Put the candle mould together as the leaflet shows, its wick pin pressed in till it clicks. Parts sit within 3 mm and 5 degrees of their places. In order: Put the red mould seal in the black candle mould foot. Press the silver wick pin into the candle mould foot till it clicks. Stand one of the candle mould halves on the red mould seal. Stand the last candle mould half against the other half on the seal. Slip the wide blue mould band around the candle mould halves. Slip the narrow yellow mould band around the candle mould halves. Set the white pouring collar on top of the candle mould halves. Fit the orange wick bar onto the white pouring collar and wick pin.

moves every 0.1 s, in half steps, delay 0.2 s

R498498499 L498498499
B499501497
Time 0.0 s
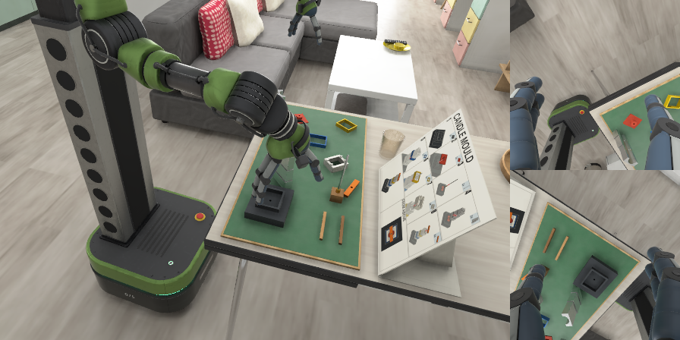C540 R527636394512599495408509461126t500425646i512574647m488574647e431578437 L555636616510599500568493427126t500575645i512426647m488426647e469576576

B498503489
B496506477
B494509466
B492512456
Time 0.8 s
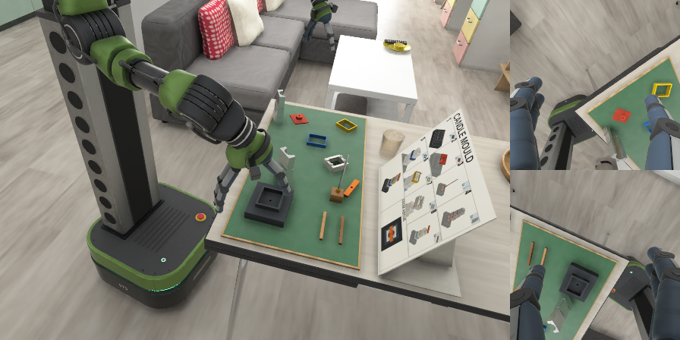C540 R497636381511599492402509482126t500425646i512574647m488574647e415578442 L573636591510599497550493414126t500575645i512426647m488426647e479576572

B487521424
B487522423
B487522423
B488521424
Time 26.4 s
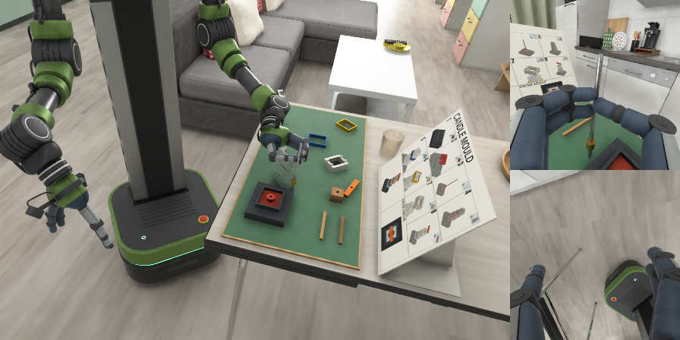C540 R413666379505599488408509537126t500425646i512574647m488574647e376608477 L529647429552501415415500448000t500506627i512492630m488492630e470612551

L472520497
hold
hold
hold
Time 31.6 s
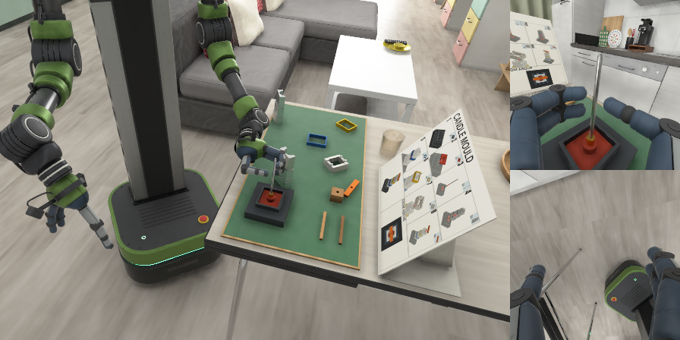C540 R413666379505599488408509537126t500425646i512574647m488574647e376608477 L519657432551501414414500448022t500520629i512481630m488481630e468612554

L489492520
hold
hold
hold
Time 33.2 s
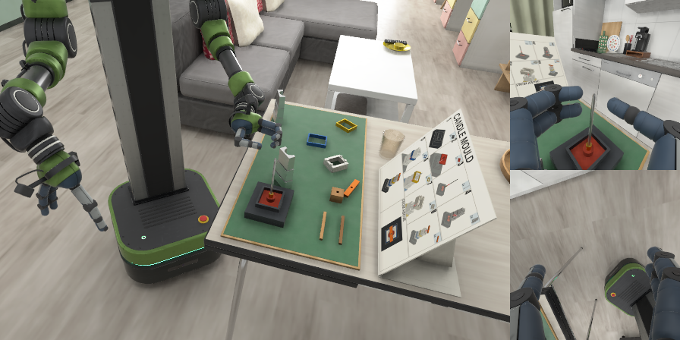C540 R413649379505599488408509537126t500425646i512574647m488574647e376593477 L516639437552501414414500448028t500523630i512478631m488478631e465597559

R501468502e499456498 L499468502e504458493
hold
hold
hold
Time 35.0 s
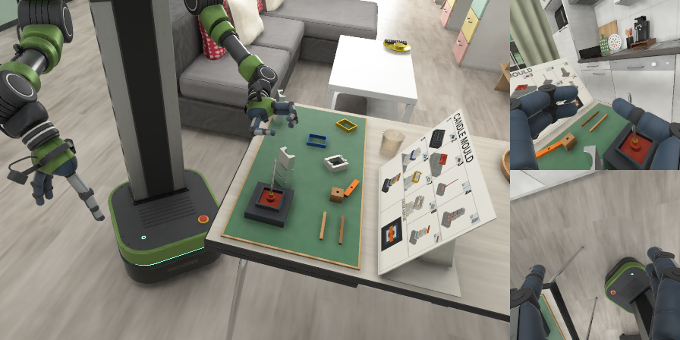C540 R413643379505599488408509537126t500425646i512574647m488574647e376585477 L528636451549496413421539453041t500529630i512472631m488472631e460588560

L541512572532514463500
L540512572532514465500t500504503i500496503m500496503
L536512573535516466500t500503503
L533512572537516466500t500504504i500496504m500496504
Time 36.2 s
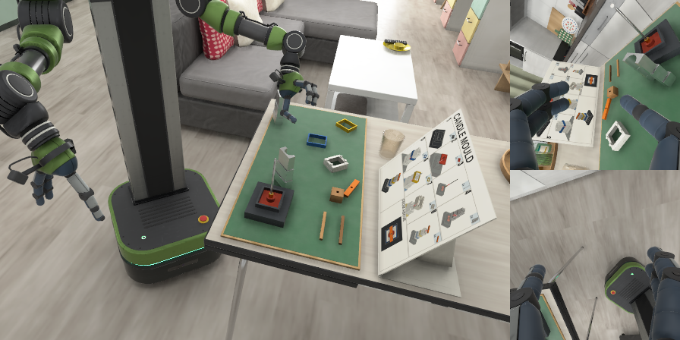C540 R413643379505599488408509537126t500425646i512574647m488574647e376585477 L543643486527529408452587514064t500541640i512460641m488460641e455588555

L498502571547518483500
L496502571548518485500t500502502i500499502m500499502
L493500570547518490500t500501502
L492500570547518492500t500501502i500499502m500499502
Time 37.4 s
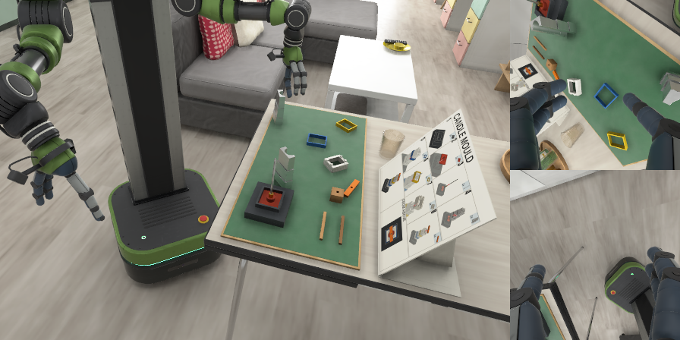C540 R413643379505599488408509537126t500425646i512574647m488574647e376585477 L538646522511588454479548585072t500545645i512456646m488456646e452588557

L477500564550510508500
L475502562550510510500
L474506560548508510500
L479514553544508509500
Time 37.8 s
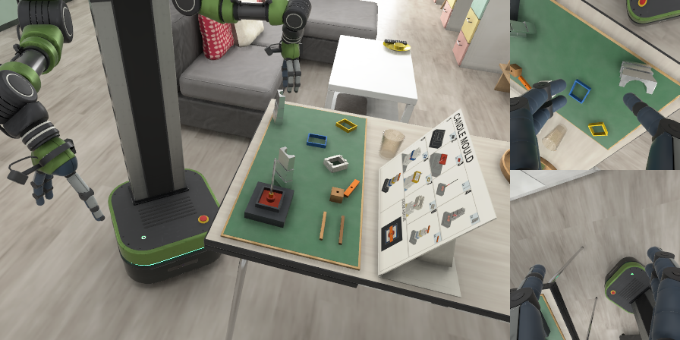C540 R413643379505599488408509537126t500425646i512574647m488574647e376585477 L535646532506597476483524595074t500546645i512455646m488455646e453588558

L483528539531506506500
L490536523
L495528512
L497516505
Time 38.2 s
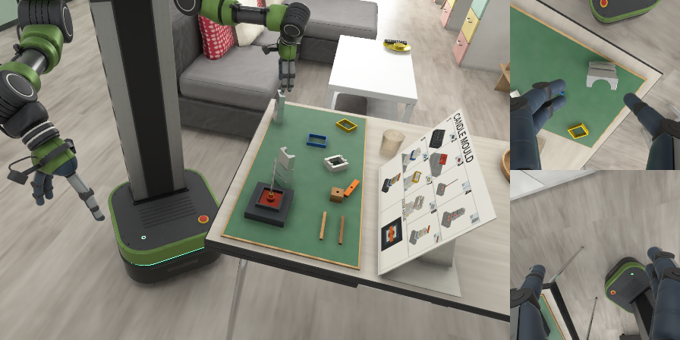C540 R413643379505599488408509537126t500425646i512574647m488574647e376585477 L531650541500600499486501599074t500546645i512455646m488455646e454588558

hold
hold
hold
hold
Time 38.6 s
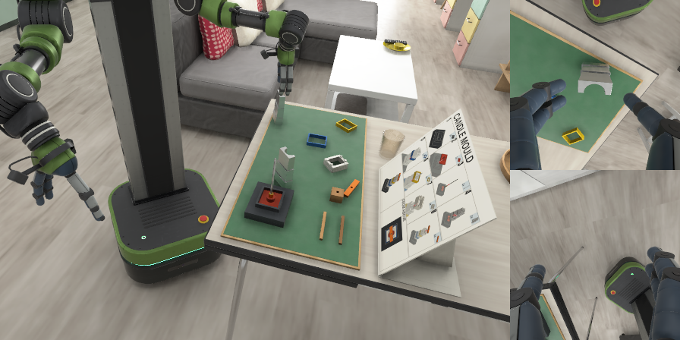C540 R413643379505599488408509537126t500425646i512574647m488574647e376585477 L531652541500600500486500599074t500546645i512455646m488455646e454588558

Lt500503501i500497501m500497501
Lt500512502i500488502m500488502
Lt500520502i500483502m500483502
Lt500521501i500475500m500475500
Lt500518499
Lt500511498i500488498m500488498
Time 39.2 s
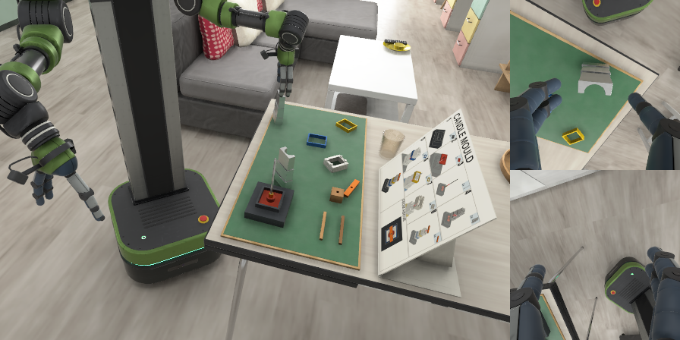C540 R413643379505599488408509537126t500425646i512574647m488574647e376585477 L531652541500600500486500599101t500561647i512442648m488442648e454588558

Li500496499m500496499
hold
L501500502t500498500i500502500m500502500
L501518502t500489500i500511500m500511500
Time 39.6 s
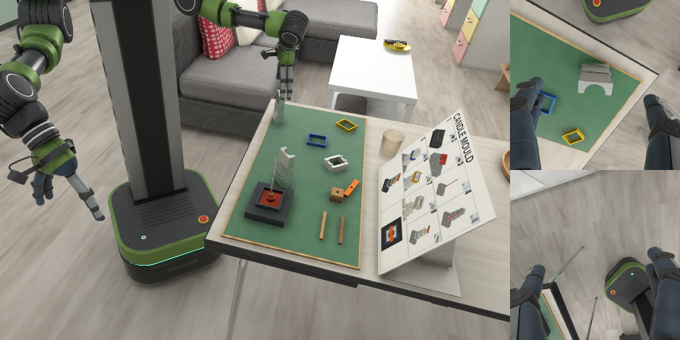C540 R413643379505599488408509537126t500425646i512574647m488574647e376585477 L531652541500600500486500599126t500575646i512426647m488426647e454588558

L501540502t500489500i500511500m500511500
L499556502t500490499i500510499m500510499
L499558502t500490499i500510499m500510499
L501544502t500489500i500511500m500511500
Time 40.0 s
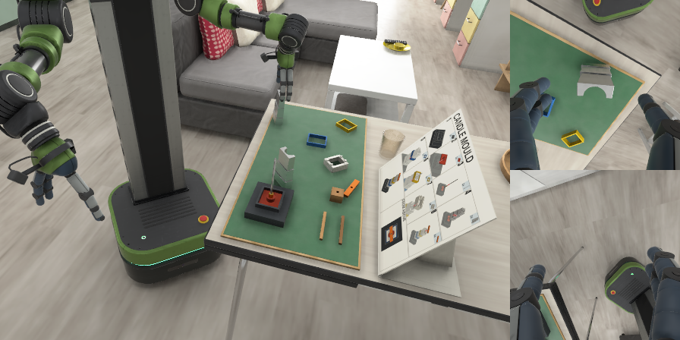C540 R413643379505599488408509537126t500425646i512574647m488574647e376585477 L531657541500600500486500599109t500564646i512438647m488438647e455588558

Lt500488500i500512500m500512500
L499510502t500488500i500512500m500512500
Lt500489500i500512500m500512500
Lt500488500i500512500m500512500
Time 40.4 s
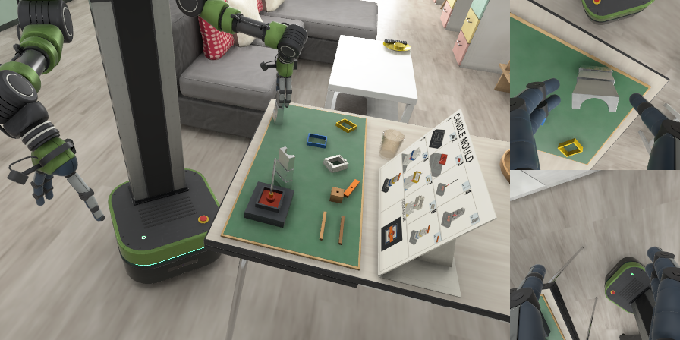C540 R413643379505599488408509537126t500425646i512574647m488574647e376585477 L531663541500600500486500599079t500549646i512453647m488453647e456588558

Lt500488500i500512500m500512500
Lt500488500i500512500m500512500
Lt500488500i500511500m500512500
Lt500495499i500504499m500504499
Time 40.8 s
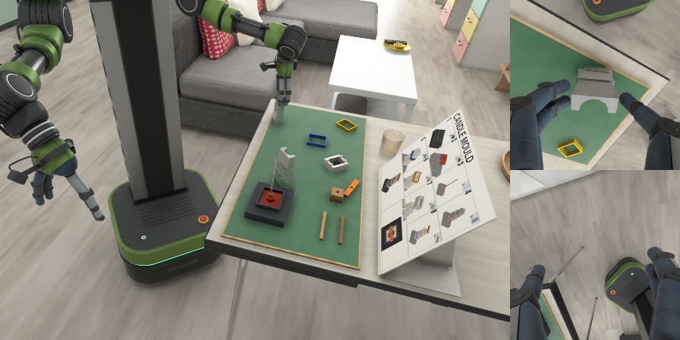C540 R413643379505599488408509537126t500425646i512574647m488574647e376585477 L531663541500600500486500599055t500537646i512464647m488464647e456588558

Lt500489497i500508498m500508498
Lt500481494i500515496m500514496
Lt500479493i500517496m500517496
L500484500t500478494i500519496m500519496
L500468500
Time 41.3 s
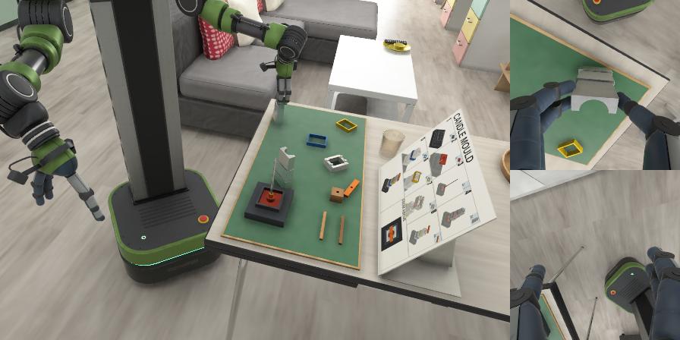C540 R413643379505599488408509537126t500425646i512574647m488574647e376585477 L531663541500600500486500599046t500531644i512468646m488468646e456588558

L500458500502500499500t500479494
L499454502
L499464502
hold
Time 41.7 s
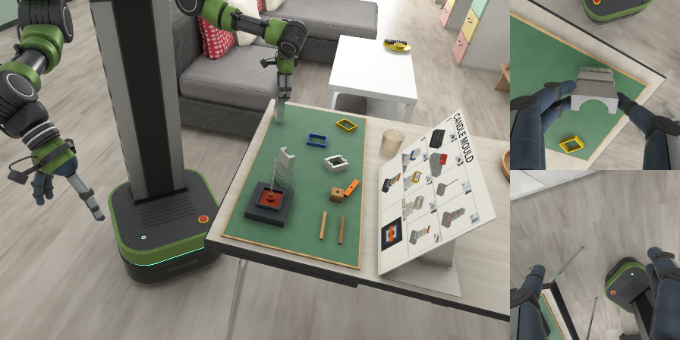C540 R413643379505599488408509537126t500425646i512574647m488574647e376585477 L531658541500600500486500599046t500531645i512468646m488468646e455588558

hold
hold
hold
L523502508500492500500
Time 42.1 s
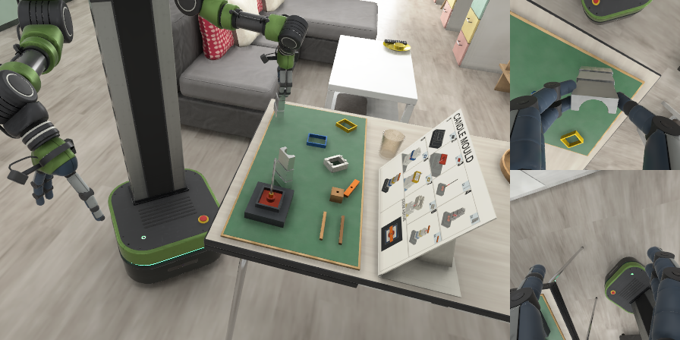C540 R413643379505599488408509537126t500425646i512574647m488574647e376585477 L531655541500600501486500599046t500531645i512468646m488468646e455588558

L549506514500486500500
L584512521500476500500
L612516525500468500500
L632518521500462500500
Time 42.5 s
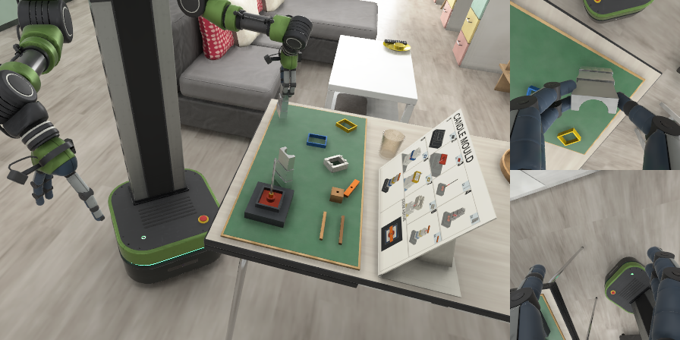C540 R413643379505599488408509537126t500425646i512574647m488574647e376585477 L537656543500600500480500598046t500531645i512468646m488468646e461589555

L640516515499458498500
L643512500499456498500
L640506482499454498500
L631498455499452498500
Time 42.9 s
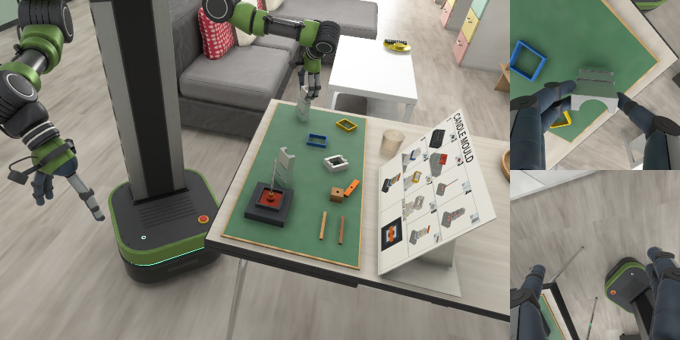C540 R414643379505599488408509537126t500425646i512574647m488574647e376585477 L562660545500600500456500590046t500531645i512468646m488468646e484588549

L620490429499450498500
L597480406500450500500
L575472390500450500500
L549468378500450500500
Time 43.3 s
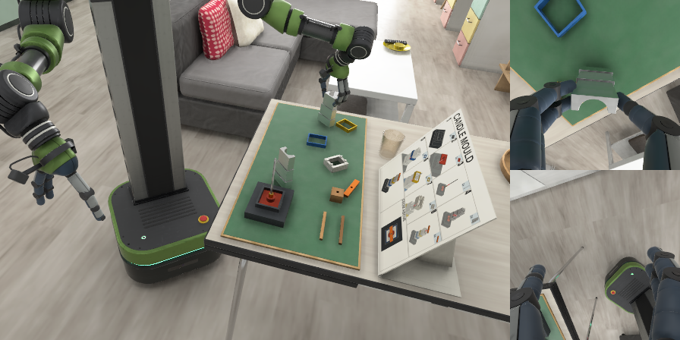C540 R414643379505599488408509537126t500425646i512574647m488574647e376585477 L581660533500600500433500574046t500531645i512468647m488468646e510579542

L529464373498450499500
L514462372498448499500
L502462373498448499500
L494462375498448501500
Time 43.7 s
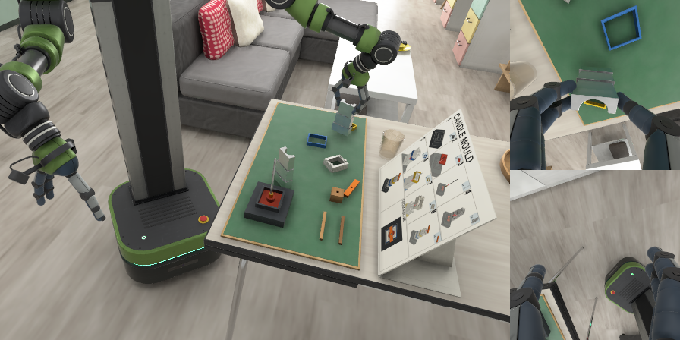C540 R414643379505599488408509537126t500425646i512574647m488574647e376585477 L587655513501600500415501552046t500531645i512468647m488468646e524569533

L487464377498450501500
L479466381498450501500
L474470383498450501500
L466474387498448499500
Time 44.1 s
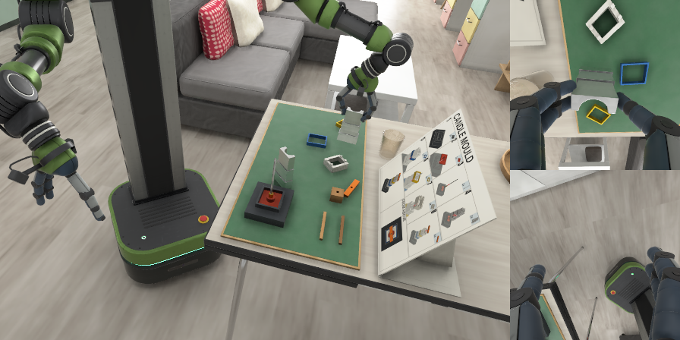C540 R414643379505599488408509537126t500425646i512574647m488574647e376585477 L586651495501600501404501530046t500531645i512468647m488468646e529562524

L461474390498448499500
L454478396498448501500
L451480399498450501500
L446484403498450501500
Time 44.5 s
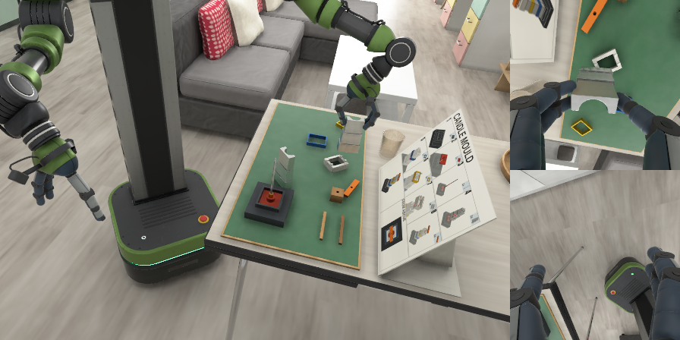C540 R414643379505599488408509537126t500425646i512574647m488574647e376586477 L580647475501600501400501497046t500531645i512468647m488468646e527561518

L440486406498450499500
L437488411498448499500
L433490416498448499500
L430492421498448501500
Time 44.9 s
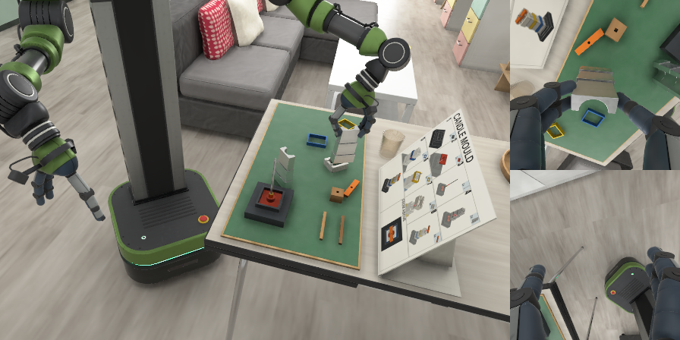C540 R414643379505599488408509537126t500425646i512574647m488574647e376586477 L571645459502600501405502469046t500531645i512468647m488468646e521565515

L426494424498450501500
L426496428498450501500
L422498431498450499500
L420500438498448499500
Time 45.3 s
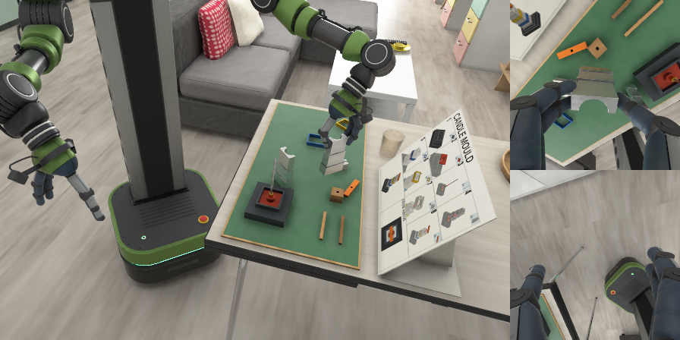C540 R413643379505599488408509537126t500425646i512574647m488574647e376586477 L561645448501600501415502447046t500531645i512468647m488468646e512570514

L418502441498448499500
L417502445498448501500
L418504447498450501500
L417506451498450501500
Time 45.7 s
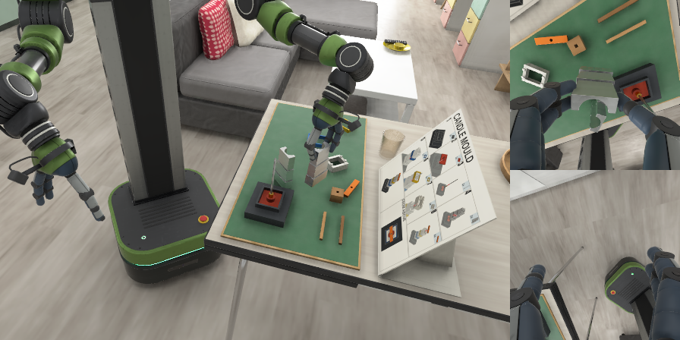C540 R413643379505599488408509537126t500425646i512574647m488574647e376586477 L547646437502600502437502422046t500531645i512468647m488468646e502575515

L418506453498450499500
L419508459498450499500
L423512466498454499500
L431520481498466501500
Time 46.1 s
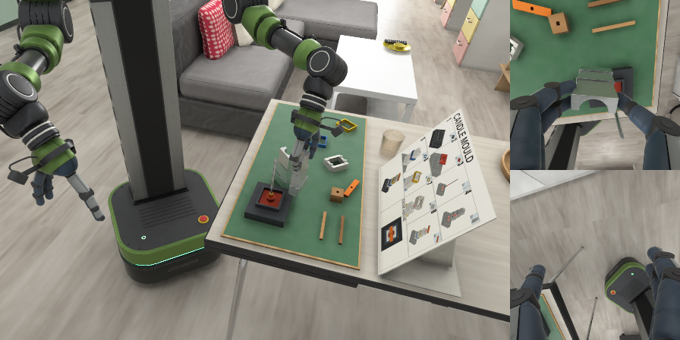C540 R413643379505599488408509537126t500425646i512574647m488574647e376585477 L535647430501600502458502409046t500531645i512468647m488468646e494579516

L443524494498480501500
L464520503500490500500t500479495i500519495m500519495
hold
hold
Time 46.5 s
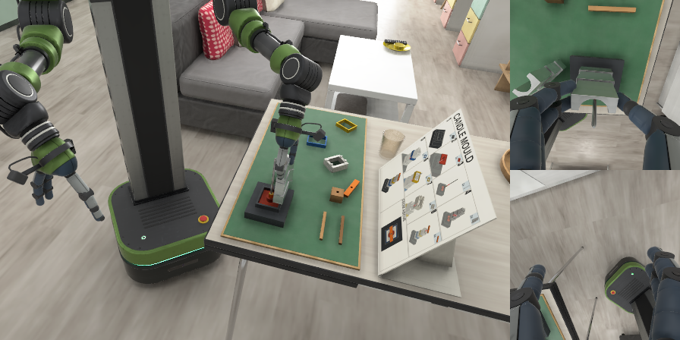C540 R413643379505599488408509537126t500425646i512574647m488574647e376585477 L525651427501600502472502404046t500531645i512468647m488468646e488581518

L497498503
hold
hold
L495498503498502499500
L491502504
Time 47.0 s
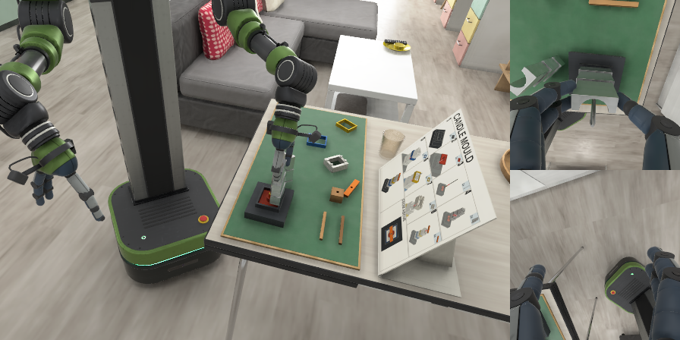C540 R413643379505599488408509537126t500425646i512574647m488574647e376585477 L525652428501600502473502404046t500531645i512468646m488468646e488581519

L491504504
L493506504498500499500
L495508503
L497510503
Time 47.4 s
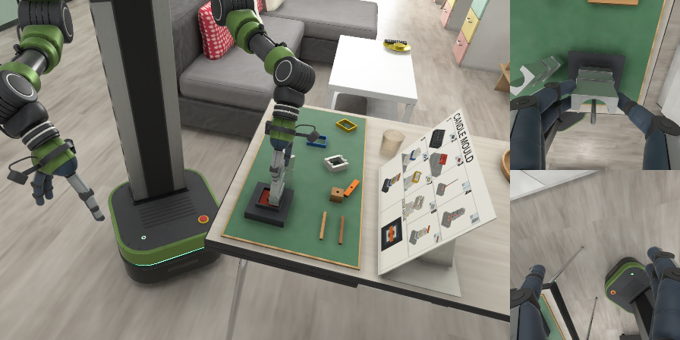C540 R413643379505599488408509537126t500425646i512574647m488574647e376585477 L524652428502600501472501404046t500531645i512468646m488468646e487582520

L501512502
L501514502
hold
L501504502
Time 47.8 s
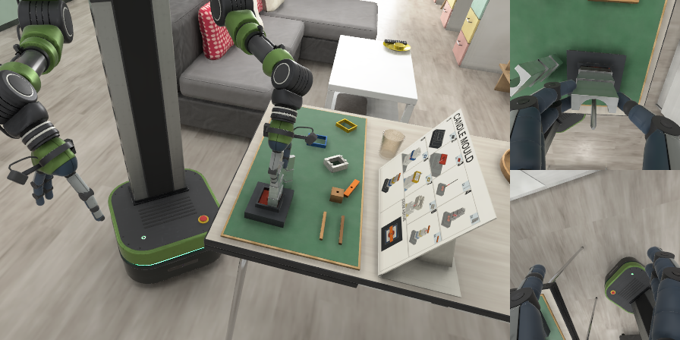C540 R413643379505599488408509537126t500425646i512574647m488574647e376585477 L523655428502600500472501404046t500531645i512468646m488468646e487582520

hold
hold
hold
Lt500489498i500510498m500510498
Lt500499500i500501500m500501500
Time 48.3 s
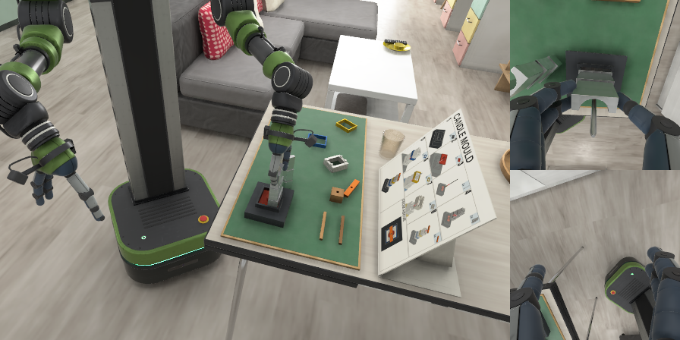C540 R413643379505599488408509537126t500425646i512574647m488574647e376585477 L524656428502600500472501404048t500533645i512467647m488468646e487582519

Lt500501500i500498500m500498500
Lt500503500i500497500m500497500
L499500502t500503500i500496500m500496500
Lt500505500i500495500m500495500
Li500497500m500497500
Li500498500m500498500
hold
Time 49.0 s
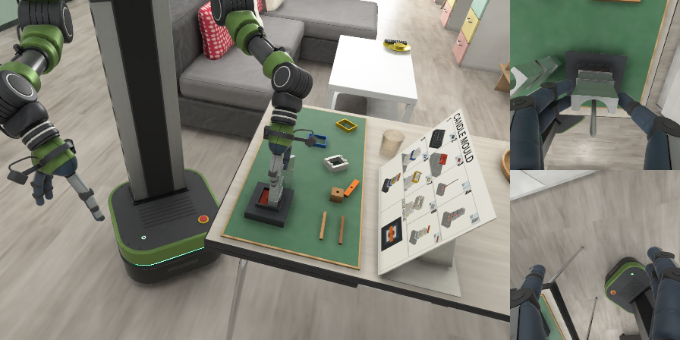C540 R413643379505599488408509537126t500425646i512574647m488574647e376585477 L523656428502600500472501404059t500538645i512462647m488463646e487582520

Lt500501500
L501486502t500502500i500498500m500498500
L501466502
L501446502t500503500i500497500m500497500
L499432502500498500500
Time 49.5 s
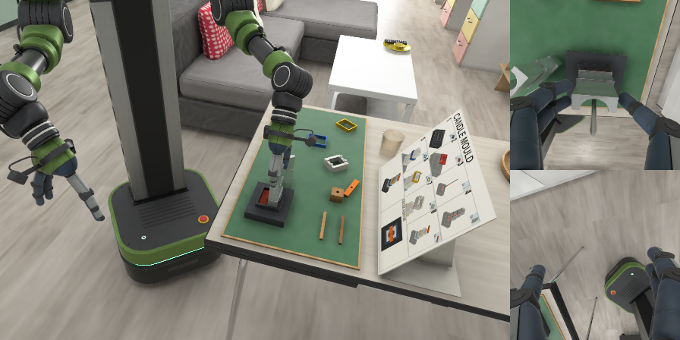C540 R413643379505599488408509537126t500425646i512574647m488574647e376585477 L524654428502600500472501404061t500540645i512461647m488461646e487582520

L501438512499490504500t500503500i500497500m500497500
L510458529499478511500
L516480545498466517500t500503500i500497500m500497500
L523494556499460521500t500502500i500498500m500498500
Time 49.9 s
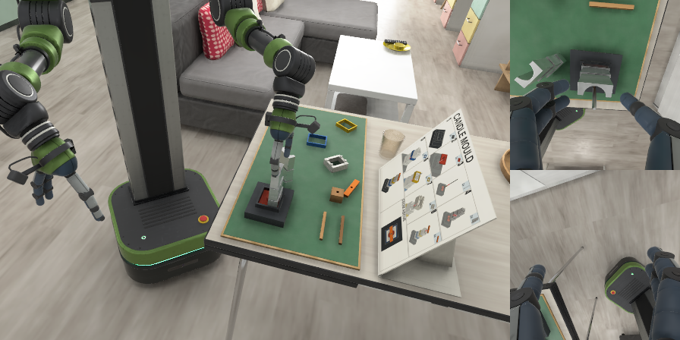C540 R413643379505599488408509537126t500425646i512574647m488574647e376585477 L524645429500600500477500403067t500542645i512459647m488459646e486583522

L524502562497456521500t500502500i500498500m500498500
L527506563497454521500
L525508566497454521500t500502500i500498500m500498500
L525506564497454521500
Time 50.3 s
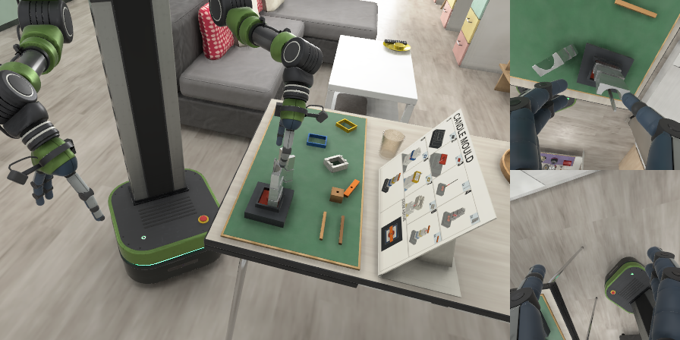C540 R413643379505599488408509537126t500425646i512574647m488574647e376585477 L527645438489599497500497400071t500544645i512457647m488457646e485585529

L525506566498454523500
L525506566498454523500
L525508564497456521500
L522512560497456519500
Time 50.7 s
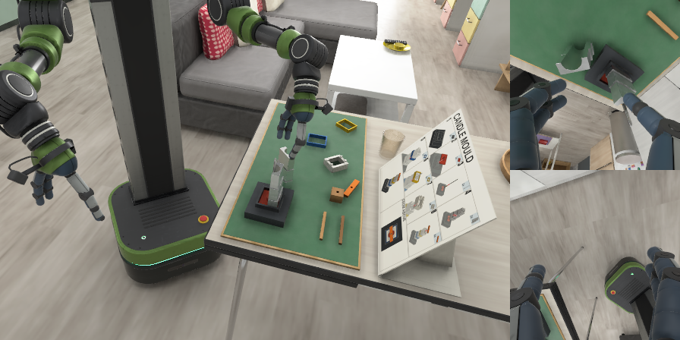C540 R413643379505599488408509537126t500425646i512574647m488574647e376585477 L532646450476597490530498405073t500546645i512456647m488456646e483587536

L515520548498464517500
L506534530499476511500
L499536513500488506500
L497526505
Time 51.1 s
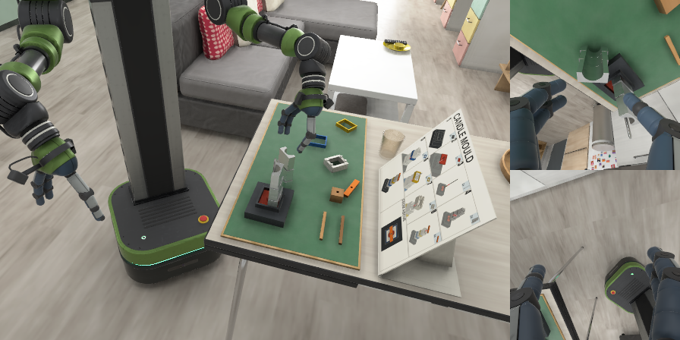C540 R413643379505599488408509537126t500425646i512574647m488574647e376585477 L534650456470594484547500412073t500546645i512456647m488456646e481588541

L499512502500498500500
hold
L499500502
hold
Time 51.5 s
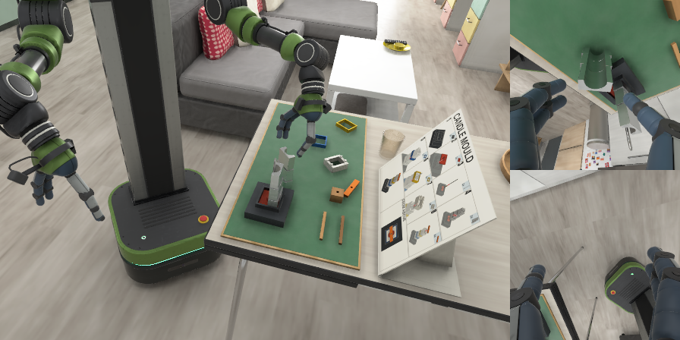C540 R413643379505599488408509537126t500425646i512574647m488574647e376585477 L534652457470594484548500412073t500546645i512456647m488456646e481588541

L498502501t500499500i500501500m500501500
L496522499t500495500i500503500m500503500
L491542498t500496500
L489556497t500495500i500504500m500504500
L489556497t500488499i500510499m500510499
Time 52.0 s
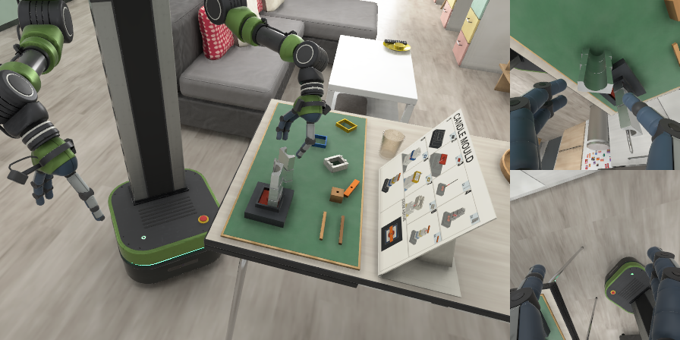C540 R413643379505599488408509537126t500425646i512574647m488574647e376585477 L534655456470594484548500412068t500543645i512457647m488457646e481588541

L493540498t500497500i500502500m500503500
L496522501t500502500m500500501
Lm500497501
Lt500495500i500505500m500505500
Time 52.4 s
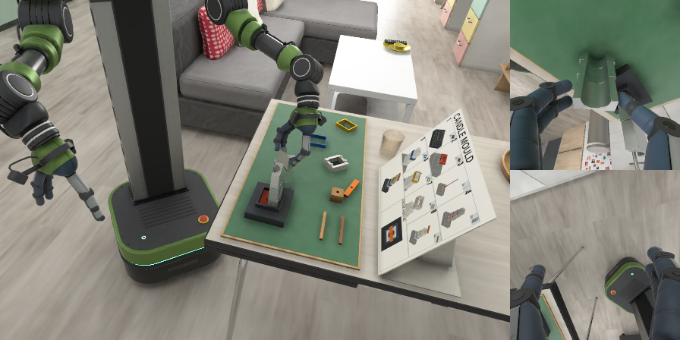C540 R413643379505599488408509537126t500425646i512574647m488574647e376585477 L532663456470594484548500412058t500537645i512462646m488462646e482588540

Lt500489500i500512500m500512500
Lt500494499i500504499m500504499
Lt500500501i500502500m500502500
Lt500495499i500504499m500504499
